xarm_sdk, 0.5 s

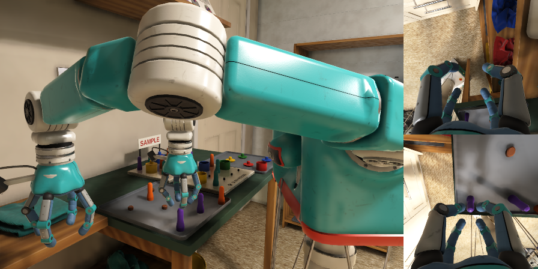R 392 33 83, 0 0 -100, -93 -38 0, 32, tips 0 -22 123, 23 0 123, 0 23 123, -23 0 123. L 576 244 111, 0 0 -100, 99 13 0, 60, tips 0 37 123, 37 0 123, 0 -37 123, -37 0 123. Base. Camera 289 676 363, 8 -98 -16, -100 -8 1
right.set_servo_cartesian([391.8, 32.5, 83.4, 179.9, 0.0, -68.0])
right.set_gripper_position(214)
right.move_thumb(0.0, -22.2, 123.2)
right.move_index(22.5, 0.0, 123.0)
right.move_middle(0.0, 23.0, 123.2)
right.move_ring(-23.0, 0.0, 122.8)
left.set_servo_cartesian([575.6, 244.4, 111.3, 179.7, -0.2, 97.6])
left.set_gripper_position(403)
left.move_thumb(0.0, 36.6, 123.2)
left.move_index(36.6, 0.0, 122.9)
left.move_middle(0.0, -36.6, 123.1)
left.move_ring(-36.6, 0.0, 123.2)
base.move(0.0, 0.0, 0.0)

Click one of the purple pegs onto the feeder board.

right.set_servo_cartesian([391.0, 33.2, 56.1, 180.5, -0.1, -67.5])
right.set_gripper_position(184)
right.move_thumb(0.0, -18.2, 123.2)
right.move_index(18.5, 0.0, 123.0)
right.move_middle(0.0, 19.0, 123.2)
right.move_ring(-20.0, 0.0, 122.8)
left.set_servo_cartesian([575.5, 244.3, 111.4, 179.7, -0.3, 97.6])
left.set_gripper_position(404)
left.move_thumb(0.0, 37.3, 123.3)
left.move_index(37.3, 0.0, 123.2)
left.move_middle(0.0, -36.7, 123.0)
left.move_ring(-36.7, 0.0, 123.1)
